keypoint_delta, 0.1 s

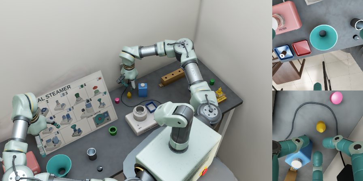R -58 1268 1086, 0 100 0, -40 0 92, 24, tips 0 -24 145, 16 9 144, -15 9 144. L -420 1094 649, 0 100 0, 70 0 72, 142, tips 0 82 147, 71 -41 147, -71 -41 147. Base. Camera 1378, -1 77 64, 100 2 0

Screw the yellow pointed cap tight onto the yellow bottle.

R490544502505501492495500513t500498502i506504503m493504503 L500500500499500500499500500 B500500500
